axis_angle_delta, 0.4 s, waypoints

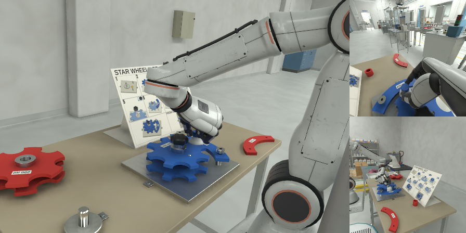R 423 -95 107, 43 -38 -82, -64 -77 2, 12, tips 22 43 176, 23 88 178, 9 64 89, -14 61 80, -31 59 73. Base. Camera -102 565 447, 66 -68 -33, -69 -72 10

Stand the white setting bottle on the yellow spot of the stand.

rotation: 0.61 -0.72 0.34 0.1; gripper: 0.0; thumb: -0.1 0.0 0.0; index: 0.0 -0.1 0.0; middle: 0.0 -0.1 0.1; ring: 0.0 0.0 0.0; little: 0.1 0.0 0.1
base: 0.0 0.0 0.0
